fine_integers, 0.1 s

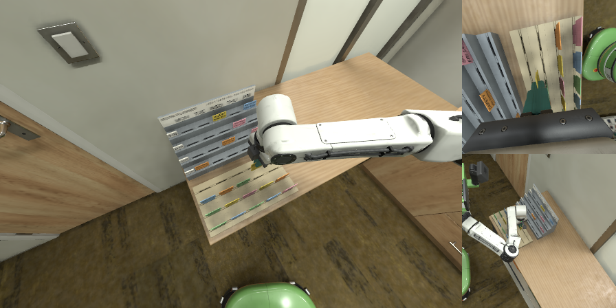R 720 79 120, 0 0 -100, -93 -37 0, 1. Base. Head -4 62. Camera 506 190 595, 47 -4 -88, -8 -100 0
72028,7902,11974,-25965,17679,-13,94,0,0,0,-759,10812

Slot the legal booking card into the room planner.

74433,11534,14537,-25987,17689,14,0,-10,-3,0,-775,10807
